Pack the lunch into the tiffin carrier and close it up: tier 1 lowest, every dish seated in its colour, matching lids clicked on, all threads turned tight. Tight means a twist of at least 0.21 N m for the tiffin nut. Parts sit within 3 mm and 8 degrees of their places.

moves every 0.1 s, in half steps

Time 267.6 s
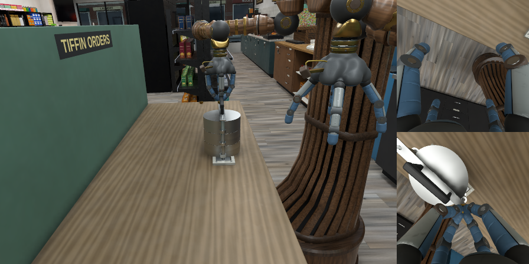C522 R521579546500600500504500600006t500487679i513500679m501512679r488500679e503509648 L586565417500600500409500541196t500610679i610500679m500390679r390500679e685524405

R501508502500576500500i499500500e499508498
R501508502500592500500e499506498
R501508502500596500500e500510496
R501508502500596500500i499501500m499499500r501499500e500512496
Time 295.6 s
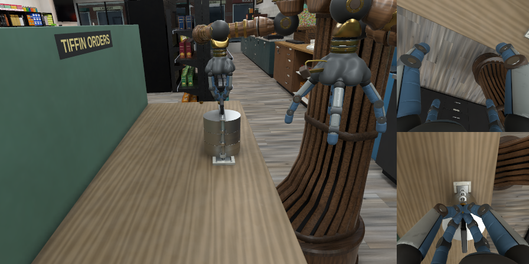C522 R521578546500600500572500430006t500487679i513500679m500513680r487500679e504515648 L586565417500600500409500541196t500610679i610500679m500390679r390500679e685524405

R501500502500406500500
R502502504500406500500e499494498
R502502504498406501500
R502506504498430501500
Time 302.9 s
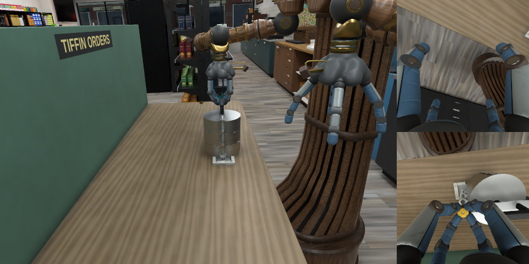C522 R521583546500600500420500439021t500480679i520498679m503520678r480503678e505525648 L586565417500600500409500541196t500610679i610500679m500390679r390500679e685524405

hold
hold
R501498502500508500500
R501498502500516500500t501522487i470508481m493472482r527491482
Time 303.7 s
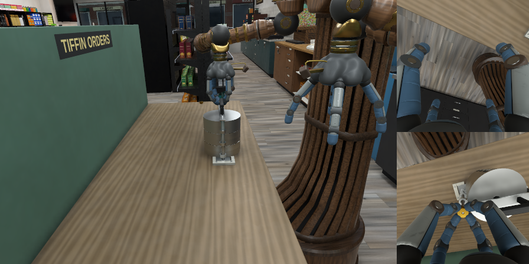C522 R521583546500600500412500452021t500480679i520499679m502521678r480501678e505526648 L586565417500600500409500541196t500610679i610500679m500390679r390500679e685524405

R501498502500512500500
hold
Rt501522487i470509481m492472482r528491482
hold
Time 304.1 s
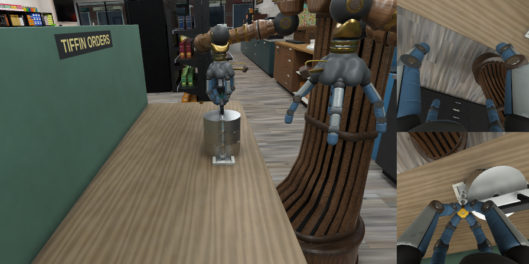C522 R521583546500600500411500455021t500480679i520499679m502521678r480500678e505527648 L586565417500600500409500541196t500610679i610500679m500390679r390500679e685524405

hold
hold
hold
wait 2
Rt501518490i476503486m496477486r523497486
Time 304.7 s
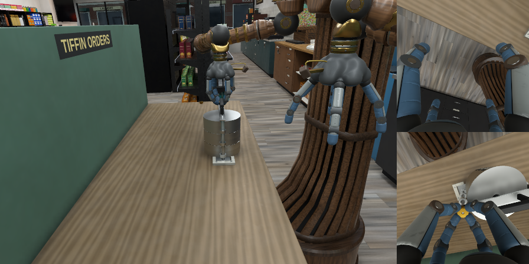C522 R521583546500600500411500455021t500480679i520500679m501521678r480500678e505527648 L586565417500600500409500541196t500610679i610500679m500390679r390500679e685524405

Rt500507496i490502495m497491495r509497495
Rt500499500i501500500m500501500r499500500
Rt500499500
Rt500499500i501501500m500501500r499499500
Rt500498499i502501499m500502499r498499499
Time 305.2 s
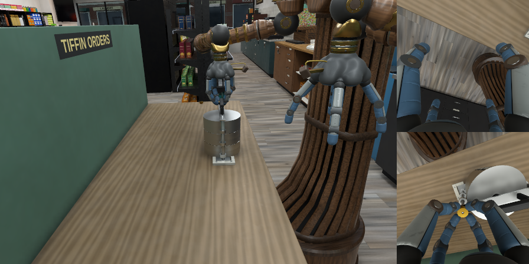C522 R521583546500600500410500456026t500478680i522500679m502523679r477500679e505527648 L586565417500600500409500541196t500610679i610500679m500390679r390500679e685524405

Rt500497499i503501499m499503499r497499499
Ri503501499
Rt500498500i502500500
Rm500500501r500500501
Rm499500501
Rr500501501
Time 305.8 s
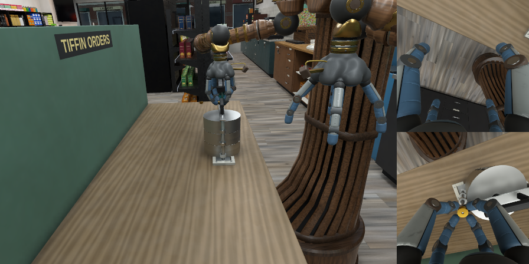C522 R521583546500600500410500456032t500474679i525501678m501525678r475499678e505527648 L586565417500600500409500541196t500610679i610500679m500390679r390500679e685524405

hold
R502496504
R502482504e496482497
R501462502e490448498
R502440504e488422499
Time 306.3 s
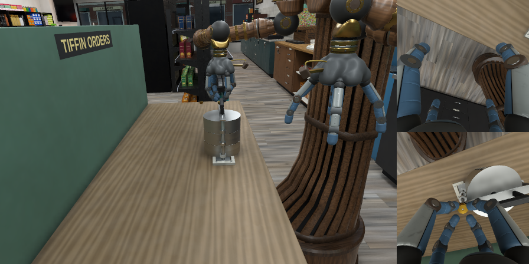C522 R521577546499600500410500456032t500474679i525500678m500525678r475500679e504521648 L586565417500600500409500541196t500610679i610500679m500390679r390500679e685524405

R502426508e493430499
R500426521e499452512
R496436539e506446536
R494454556e514432556
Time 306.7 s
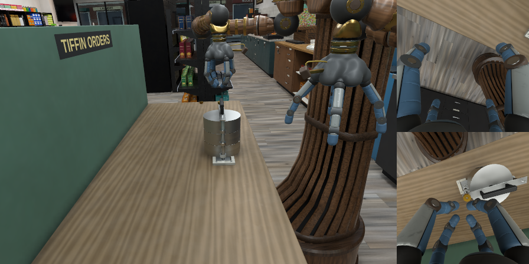C522 R520562551499600500410499456032t500474679i525500678m500525678r475500679e504507652 L586565417500600500409500541196t500610679i610500679m500390679r390500679e685524405

R493470567e521452568
R491494580m500501500
R489516590
R487530602
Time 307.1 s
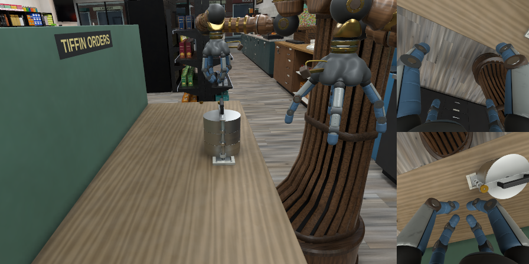C522 R518562566499600500410499456032t500474679i525500678m500526678r475500679e510504670 L586565417500600500409500541196t500610679i610500679m500390679r390500679e685524405

R486536614500498500500e559528609 Le497500499
R485538619e571528612
R486538621e580528607
R485540619e586524601
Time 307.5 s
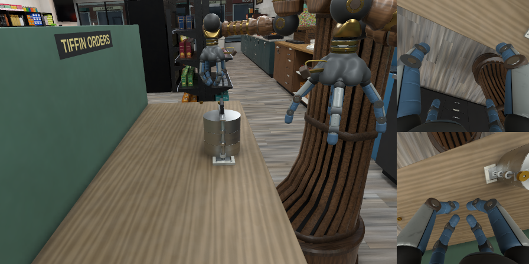C522 R514571595500600499411499455033t500474679i525500678m500526679r475500679e527511695 L586565417500600500409500541196t500610679i610500679m500390679r390500679e685524405

R485538619
R486538619502498499500
R485538619
R485538619e599514567
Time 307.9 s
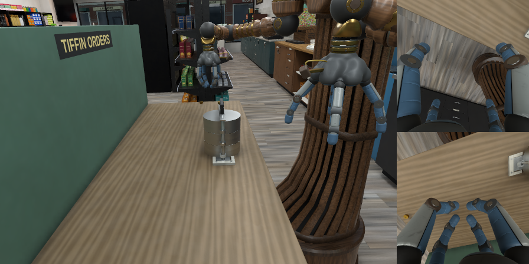C522 R510580621500600499411500454033t500474679i525500678m500526679r475500679e549517715 L586565417500600500409500541196t500610679i610500679m500390679r390500679e685524405

R485538619e596508557
R485538619e594508549
R486538619e593510543
R485538619501498502500e585508532
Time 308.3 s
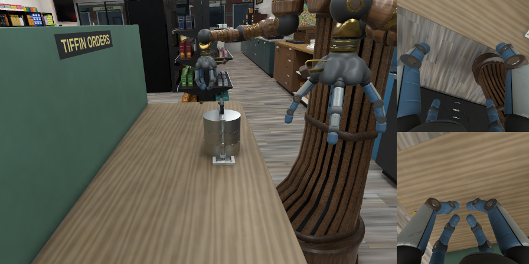C522 R507589647500600499411500454033t500474679i525500678m500526679r475500679e571519727 L586565417500600500409500541196t500610679i610500679m500390679r390500679e685524405

R485538619e579512525
R484538618e569510519
R485538617503500501500e560506515
R486538619e554506512
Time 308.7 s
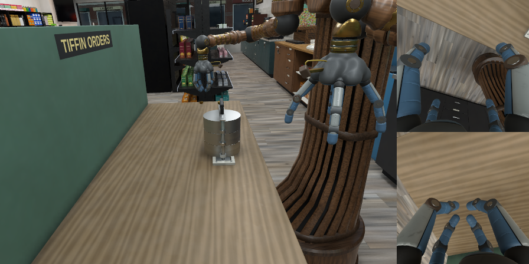C522 R503598673501600499412500453033t500474679i525500678m500526679r475500679e588522732 L586565417500600500409500541196t500610679i610500679m500390679r390500679e685524405

R485536619e545508508
R484538618e538504507
R485538615
R485534608501498502500
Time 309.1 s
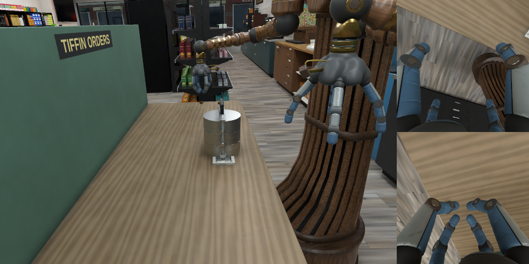C522 R500607699501600499412500453033t500474679i525500678m500526679r475500679e597523733 L586565417500600500409500541196t500610679i610500679m500390679r390500679e684524405

R488530597
R491524575e504504500
R493516554
R495506528
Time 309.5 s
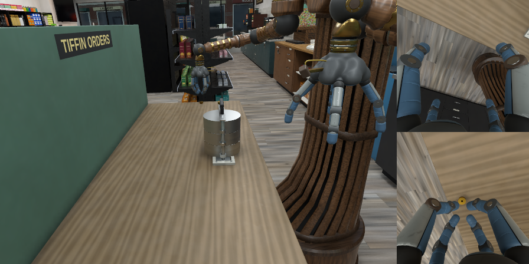C522 R498611714500600499412500452033t500474679i525500678m500526679r475500679e599525733 L585565417500600500409500541196t500610679i610500679m500390679r390500679e684524405

R499500507503500501500
hold
hold
hold
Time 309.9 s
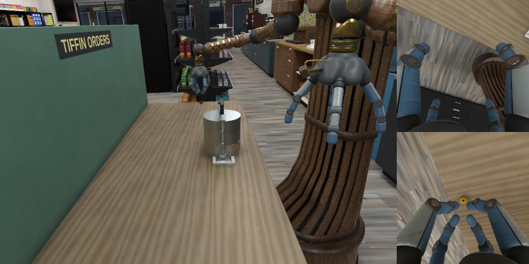C522 R498612715500600500412500452033t500474679i525500678m500526679r475500679e599525733 L585565417500600500409500541196t500610679i610500679m500390679r390500679e684524405

hold
R502498499
R501498497
R503496496
hold
R502498499
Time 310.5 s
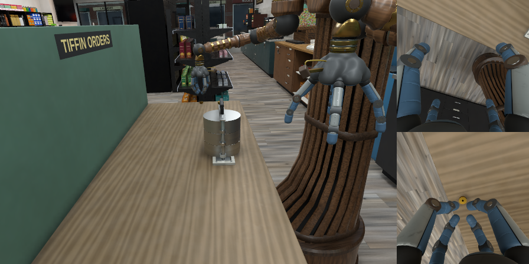C522 R498611715500600500412500452033t500474679i525500678m500526679r475500679e599525733 L586565417500600500409500541196t500610679i610500679m500390679r390500679e684524405

hold
hold
R502516499t500495500i506500500m500505500r494500500
R502538499t500493500i507500500m500507500r493500500
R500552500
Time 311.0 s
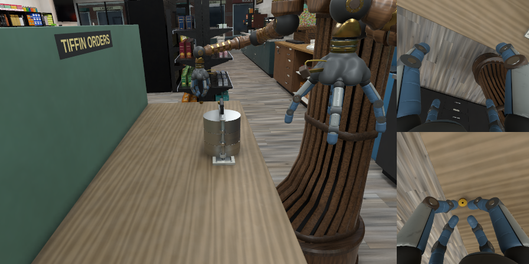C522 R497616714500600500412500452040t500470679i529500678m500529678r471500679e598528733 L586565417500600500409500541196t500610679i610500679m500390679r390500679e684524405

R500558500e494524494
R502550499e494522494
R503536501e497520495
R502526499
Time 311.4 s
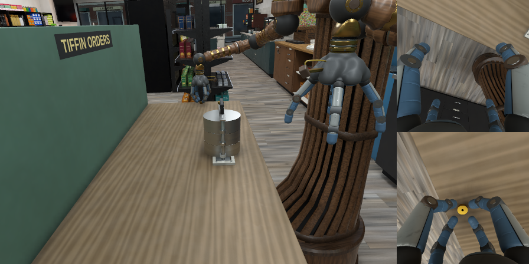C522 R497627714500600500412500452046t500467679i532500678m500533679r468500679e597533731 L585565417500600500409500541196t500610679i610500679m500390679r390500679e684524405

R502518499
R503508501
hold
hold
hold
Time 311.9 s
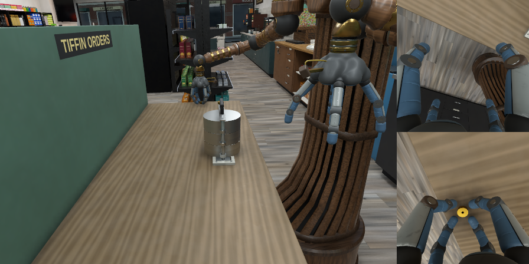C522 R497629715500600500412500452046t500467679i532500678m500533679r468500679e597534731 L585565417500600500409500541196t500610679i610500679m500390679r390500679e684524405

Rt500505500i496500500m500496500r505500500
hold
Rt500505500i496500500m500496500r505500500
Rt500505500i496500500m500495500r505500500
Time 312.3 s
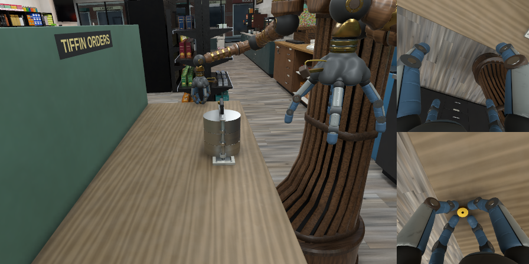C522 R497629715500600500412500452037t500473679i528500679m500529679r472500679e597534731 L585565417500600500409500541196t500610679i610500679m500390679r390500679e684524405

Rt500505500i496500500r505500500
Rt500505500i496500500m500495500r505500500
Rt500505500i495500500m500495500r505500500
Rt500505500i495500500m500495500r505500500
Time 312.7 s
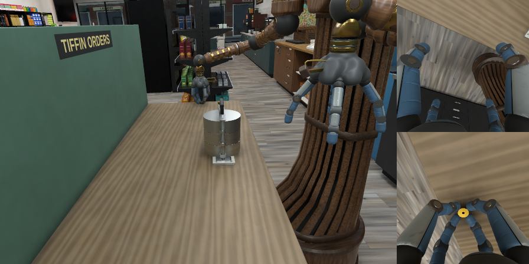C522 R497629715500600500412500452026t500479679i524500679m500524679r478500679e597534731 L585565417500600500409500541196t500610679i610500679m500390679r390500679e684524405

Rt500505500i495500500m500495500r506500500
Rt500504498i496500498m500495498r506500497
Rt500511493i485500491m500484490r516500490
Rt500517489i475500484m500474483r526499483
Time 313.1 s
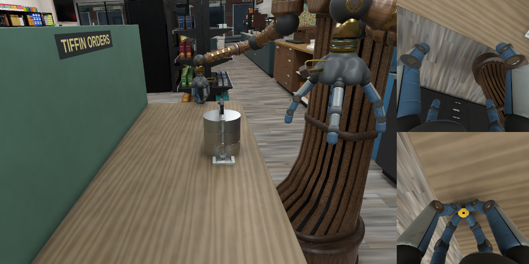C522 R497629715500600500412500452022t500481679i522500678m501522678r480501679e597534731 L585565417500600500409500541196t500610679i610500679m500390679r390500679e684524405

Rt500519488i472500482m499471482r528499482
Ri473500483m499473483
hold
hold
R502478499
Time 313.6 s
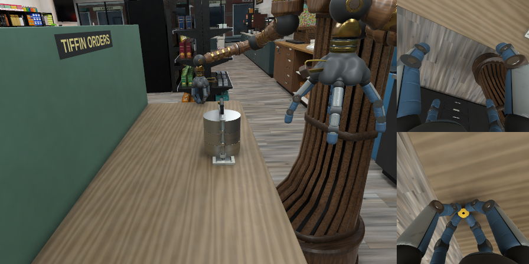C522 R497629715500600500412500452021t500481678i521500678m501522678r481501678e597534731 L585565417500600500409500541196t500610679i610500679m500390679r390500679e684524405

R502456495
R503442485500496500500
R505438468500490500500e499468507
R506446444500484500500e494470506
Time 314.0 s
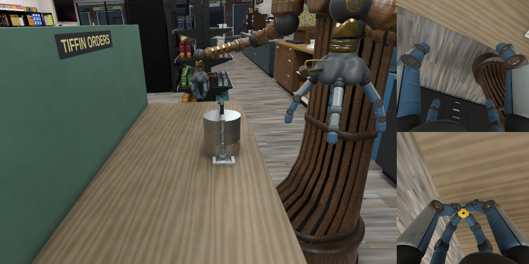C522 R498620712500600500413500450021t500481678i521500678m501522678r481501678e598529732 L585565417500600500409500541196t500610679i610500679m500390679r390500679e684524405

R508456426500478500500e488474504
R512464403500472500500e480480501
R512464387500468500500e470486498
R514464379499466498500i473501484m498473484e459488495
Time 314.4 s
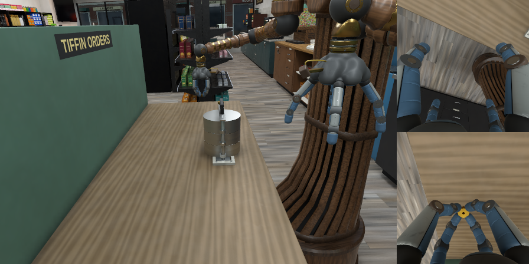C522 R500610691499600501426500433021t500481678i521500678m501522678r481501678e594524733 L585565417500600500409500541196t500610679i610500679m500390679r390500679e684524405

R513464377499466498500e448486492
R513464377497466499500e442486488
R513464377497466499500e435488485
R514464379499464498500e425490479
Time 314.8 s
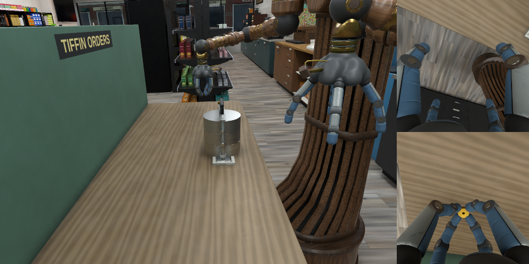C522 R502602663499600501446500416021t500481678i521500678m500522678r481500678e581521730 L585565417500600500409500541196t500610679i610500679m500390679r390500679e684524405

R514464379499464498500e418490474
R513464377497466499500e411488466
R513464377498466501500e404486456
R514464379500466500500
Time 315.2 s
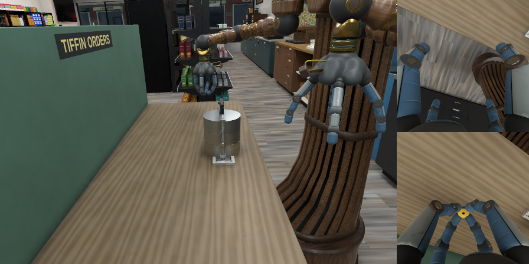C522 R505594636499600501470501405021t500481678i521500678m500522678r481500678e562518723 L585565417500600500409500541196t500610679i610500679m500390679r390500679e684524405

R514464379499466498500
R513464377497464499500
R514464379497464499500e399484422
R514464379497466499500e401480412
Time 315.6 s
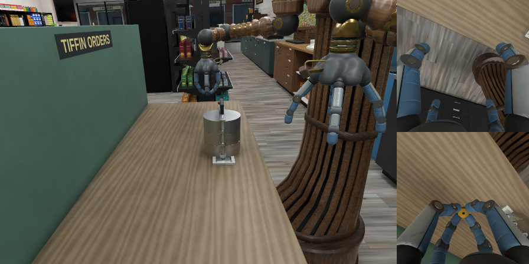C522 R508586609500600501497501400021t500481678i521500678m500522678r481500678e539515708 L585565417500600500409500541196t500610679i610500679m500390679r390500679e684524405

R514464379498466501500e404482402
R514464379498466501500e410484396
R514464379499466498500e416484391
R513464380499466498500e424480384
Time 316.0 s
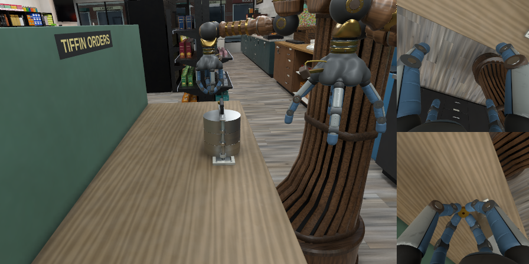C522 R510579582500600501523501403021t500481678i521500678m500522678r481500678e519511685 L586565417500600500409500541196t500610679i610500679m500390679r390500679e685524405

R514464381498466501500e435480383
R515464381498464501500e445482380 Le499500498
R514464381497464499500e453480378
R513464384497466499500
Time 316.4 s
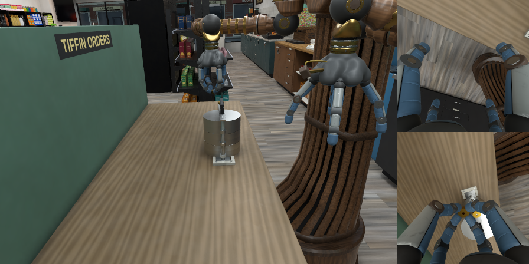C522 R513571555500600501548501412021t500481678i521500678m500522678r481500678e506505658 L586565417500600500409500541196t500610679i610500679m500390679r390500679e685524405

R513466389498468501500
R513478389498468501500e479490380
R514490386498468501500e486492381
R513496384498468501500e493496381
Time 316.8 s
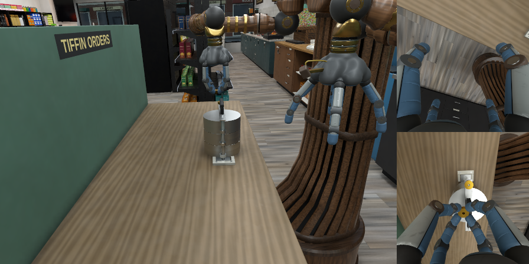C522 R515566532500600501566501425021t500481678i521500678m500522678r481500678e501502631 L586565417500600500409500541196t500610679i610500679m500390679r390500679e685524405

R513498384498466501500e500500382
R512502391496468502500e506502392
R512510408496472502500e510506404
R508514430496480502500e510512426
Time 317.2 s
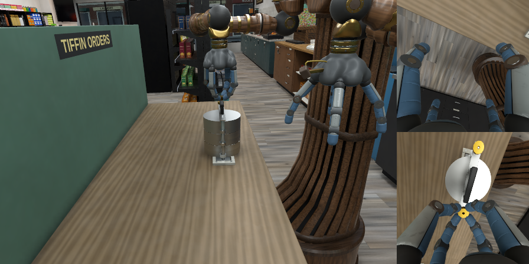C522 R518567505500600502584501446021t500481678i521500678m500522678r481500678e502502607 L586565416500600500409500541196t500610679i610500679m500390679r390500679e685523405

R506514452496486502500e510508447
R503510476498492501500
hold
hold
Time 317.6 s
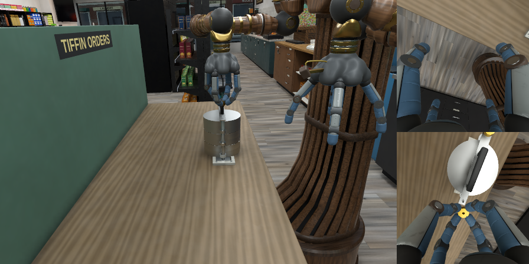C522 R519569497500600501588500452021t500481678i521500678m500522678r481500678e503503600 L586565417500600500409500541196t500610679i610500679m500390679r390500679e685524405

hold
hold
hold
Ri474502483
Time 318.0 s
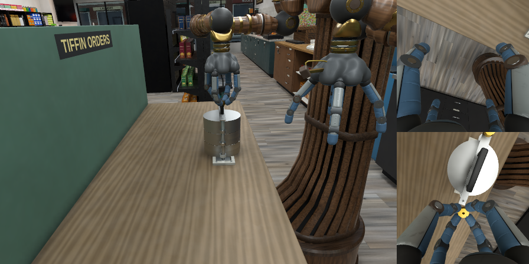C522 R519569497500600501587500452021t500481678i521500678m500522678r481500678e503503600 L586565417500600500409500541196t500610679i610500679m500390679r390500679e685524405

hold
R501498506
hold
hold
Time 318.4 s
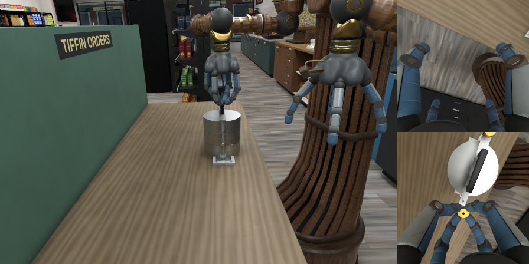C522 R518569498500600501587500452021t500482678i521501677m499522678r480500678e503503600 L586565417500600500409500541196t500610679i610500679m500390679r390500679e685524405

R502498504
Ri474500484m500472483
hold
R502510504
R502532504
